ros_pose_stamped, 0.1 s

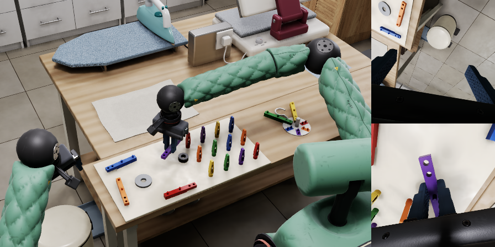R 660 176 91, 1 0 -100, 78 62 0, 15. L 454 568 295, 37 -17 -91, -23 94 -26, 110. Base. Camera -440 630 1214, 69 -32 -65, -40 -92 3
right_pose: {position: {x: 0.6598, y: 0.1763, z: 0.0911}, orientation: {x: 0.434, y: 0.901, z: 0.001, w: 0.003}}
right_gripper: {position: 0.0148}
left_pose: {position: {x: 0.4539, y: 0.5677, z: 0.2951}, orientation: {x: -0.138, y: 0.968, z: -0.111, w: 0.176}}
left_gripper: {position: 0.1100}
base: {forward: 0.0000, left: 0.0000, turn_left: 0.000}

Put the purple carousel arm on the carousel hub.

right_pose: {position: {x: 0.6540, y: 0.1179, z: 0.1111}, orientation: {x: 0.568, y: 0.823, z: 0.000, w: -0.001}}
right_gripper: {position: 0.0000}
left_pose: {position: {x: 0.4540, y: 0.5666, z: 0.2954}, orientation: {x: -0.138, y: 0.969, z: -0.110, w: 0.176}}
base: {forward: 0.0000, left: 0.0001, turn_left: 0.000}
